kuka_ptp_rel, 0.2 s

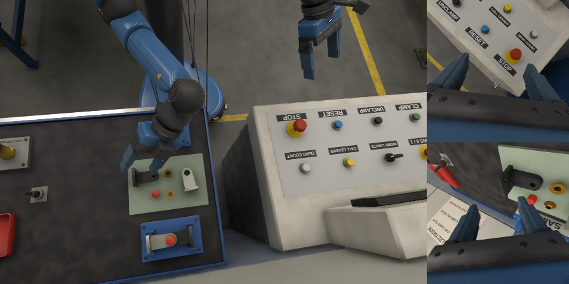R joints -11 14 92 -46 -92 12, 578 -280 97, 30 -68 -67, 26 74 -62, 66. L joints -4 0 132 -15 -95 -163, 511 244 193, 61 22 -76, 34 -94 0, 94. Torso joints 835. Base. Camera 721 -206 676, -23 20 -95, 39 92 10

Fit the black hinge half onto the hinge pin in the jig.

R: PTP_REL {A1 0.99, A2 3.62, A3 -4.94, A4 0.21, A5 -3.28, A6 17.36}
